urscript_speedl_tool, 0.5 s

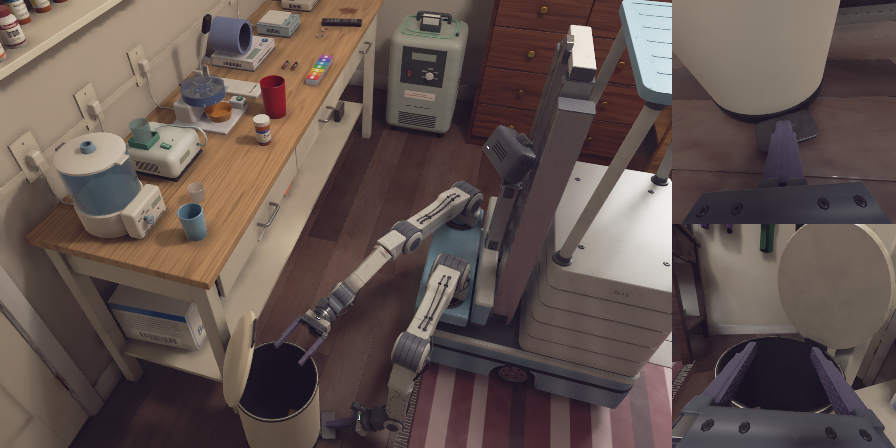R -148 1269 749, -61 4 -79, -79 -2 61, 80. L -39 1639 699, -82 56 15, 19 0 98, 0. Camera 1668, -1 71 71, 100 1 0

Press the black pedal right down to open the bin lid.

speedl(in_tool([-0.012, 0.066, -0.173, 0.06, -0.50, 0.03]), a=5) # right
rq_move(1) # right
speedl(in_tool([0.018, 0.001, -0.014, 0.00, 0.00, 0.00]), a=5) # left
rq_move(255) # left
